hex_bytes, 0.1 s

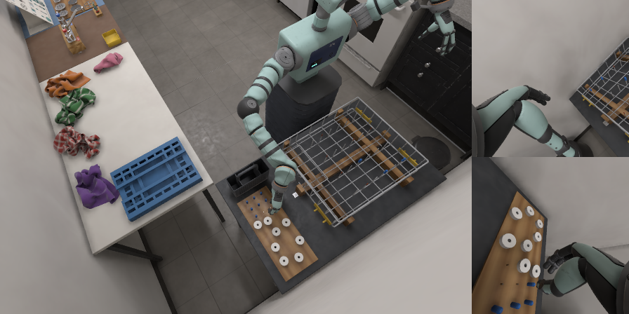R 47 1118 314, -33 94 4, -11 1 -99, 20, tips 13 23 105, 20 56 105, 6 56 105. L 642 734 784, 0 100 0, -52 0 85, 81, tips 13 10 103, 18 -89 104, 3 -90 105. Base. Camera 2101, -9 89 44, 100 10 0

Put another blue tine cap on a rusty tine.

7588608BC8207F586CBEE800800800800800800800800800800800800800800800000800800800800800800800800800800800800
